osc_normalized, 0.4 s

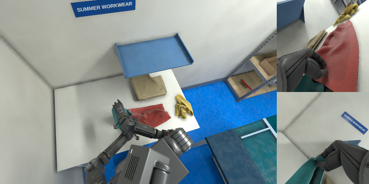R 506 -92 231, 61 -8 -79, 78 -11 61, 2, tips 13 27 105, 18 42 105, 4 42 105, -11 38 102, -24 75 92. L 352 -185 16, 12 -23 -97, -46 85 -26, 10, tips 12 -30 104, 17 -52 105, 3 -52 106, -10 -53 102, -23 -55 92. Base. Camera 119 49 1214, 35 -32 -88, -59 -80 6

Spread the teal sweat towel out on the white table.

[0.045, 0.026, 0.072, -0.008, -0.032, 0.013, 1.00, 0.006, 0.019, -0.012, 0.000, -0.013, -0.006, 0.000, -0.006, -0.006, 0.000, 0.000, 0.000, 0.001, -0.017, 0.003, 0.000, 0.000, 0.000, 0.000, 0.000, 0.000, 0.53, 0.000, 0.020, 0.002, 0.000, 0.000, 0.000, 0.000, 0.000, 0.000, 0.000, 0.000, 0.000, 0.000, 0.000, 0.000, 0.000, 0.000, 0.000]
